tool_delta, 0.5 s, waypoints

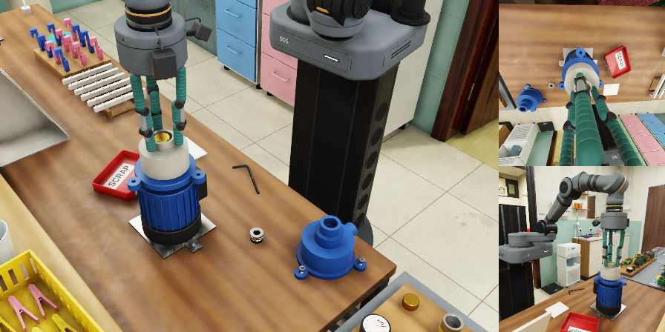R -138 517 696, -1 100 0, -99 -1 12, 37. Base. Camera 732, 1 64 77, 100 -1 0

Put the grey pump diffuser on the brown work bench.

R498499435500500500495 B500500500
